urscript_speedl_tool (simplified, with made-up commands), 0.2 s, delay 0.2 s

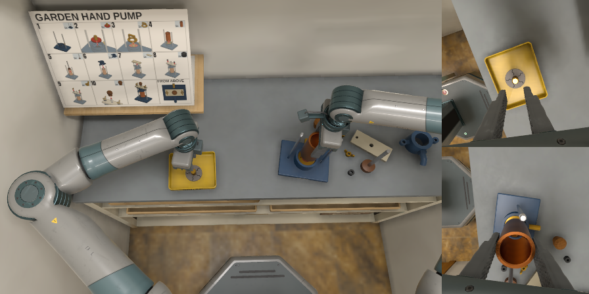R 286 943 362, 0 100 0, 16 0 99, 58. L -96 979 320, 0 100 0, 16 0 99, 32. Base. Camera 1916, 0 94 35, 100 0 0

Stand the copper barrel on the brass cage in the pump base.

right: speedl(in_tool([-0.002, 0.002, 0.073, 0.00, 0.00, 0.00]), a=5)
right: rq_move(161)
left: speedl(in_tool([0.000, 0.000, 0.000, 0.00, 0.00, 0.00]), a=5)
left: rq_move(192)
set_base([0.000, 0.000, 0.00])
